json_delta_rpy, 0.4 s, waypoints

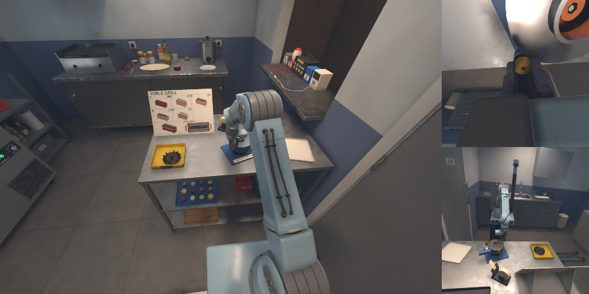R 644 56 982, 1 0 -100, 14 -99 0, 24. Base. Head -6 44. Camera 22 176 1582, 71 -7 -70, -10 -100 0

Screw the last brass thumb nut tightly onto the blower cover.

{"arm": {"position": {"x": 11.0, "y": -3.8, "z": -1.0}, "rotation": {"roll": 0.2, "pitch": 0.0, "yaw": -53.8}, "grip": 0.26}}
